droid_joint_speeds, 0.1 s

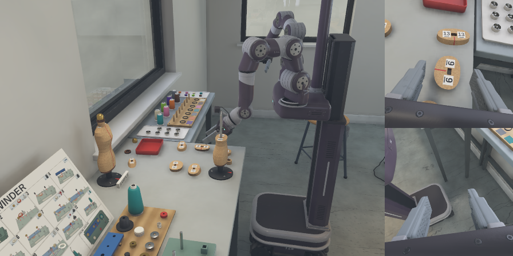R joints 70 -2 62 73 -154 -90 -154, 233 -375 224, 21 73 -65, 96 -28 -2, 60. L joints 32 18 57 105 149 50 0, 440 322 67, 77 2 -64, 2 -100 -1, 72. Torso joints 699. Base. Camera 172 1729 756, 22 -89 -41, -97 -22 -3

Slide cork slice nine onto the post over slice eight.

[0.01, 0.00, 0.00, 0.00, 0.00, 0.00, -0.01, 0.36, -0.12, 0.41, 0.01, -0.42, 0.12, 0.00, 0.00, 0.23, 0.000, 0.000, 0.000, 0.00]
